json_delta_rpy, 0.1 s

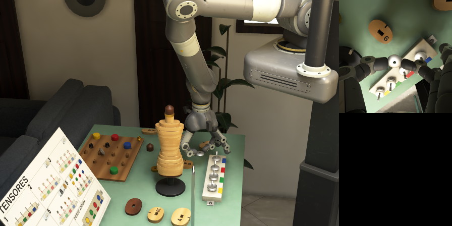R 331 124 70, 0 0 -100, -39 -92 0, 23, tips 0 -26 158, 30 96 176, 0 21 160, -30 97 176. Base. Camera -520 1336 981, 56 -69 -45, -78 -63 -1

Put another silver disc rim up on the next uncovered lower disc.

{"arm": {"position": {"x": -1.5, "y": 0.0, "z": 0.0}, "rotation": {"roll": 0.0, "pitch": -0.1, "yaw": -4.1}, "grip": 0.06}}
